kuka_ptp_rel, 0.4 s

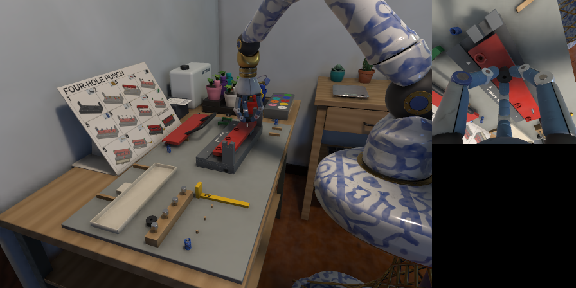R joints 11 36 -26 98 20 51 -161, 475 -238 100, -1 1 -100, -44 90 1, 19, tips 0 -18 146, 16 9 146, -14 9 146. Torso joints 521. Base. Camera 262 648 453, 32 -83 -45, -94 -34 -3

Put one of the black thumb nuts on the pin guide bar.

PTP_REL {A1 0.14, A2 0.27, A3 0.25, A4 0.40, A5 0.15, A6 -0.69, A7 -0.13}
GRIP(4.2)
